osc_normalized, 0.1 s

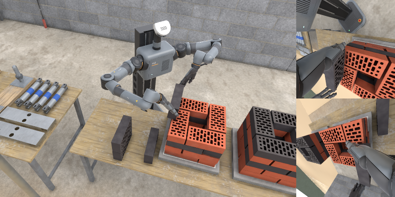R 579 -143 504, 15 99 4, 15 2 -99, 29, tips 58 103 74, 33 143 97, 6 153 101, -23 151 88. L 448 86 435, 77 -24 -60, 64 37 67, 28, tips 58 -103 74, 33 -143 96, 6 -153 101, -22 -145 96. Base. Camera 1232 -804 1455, -58 37 -72, 50 87 5

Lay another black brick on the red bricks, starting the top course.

[0.002, -0.002, -0.024, 0.000, 0.000, 0.000, 0.41, 0.000, 0.000, 0.000, 0.000, 0.000, 0.000, 0.000, 0.000, 0.000, 0.000, 0.000, 0.000, 0.003, -0.001, -0.016, 0.007, -0.015, 0.000, 0.41, 0.000, 0.000, 0.000, 0.000, 0.000, 0.000, 0.000, 0.000, 0.000, 0.000, 0.000, 0.000, 0.000, 0.000, 0.000]
